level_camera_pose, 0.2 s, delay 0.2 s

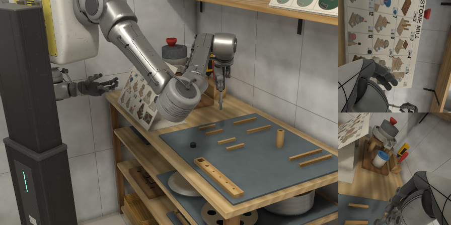R 184 489 1460, 6 99 9, 8 -9 99, 1, tips 17 41 134, 27 58 136, 6 57 135, -11 47 60. L -279 490 1628, 77 -49 -40, -63 -52 -58, 73, tips 11 -6 134, 26 -95 135, 7 -96 136, -11 -44 71. Base. Camera 1520, -1 37 93, 100 3 0
R546622615506599509508491599001t500500500i500500500m500500500r500500500 L430623657577451460437448442073t500500500i500500500m500500500r500500500 B500500500

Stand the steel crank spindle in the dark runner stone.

R542615640506599509510490599000t499513495i497491496m500496498 L430623657577451460437448442074
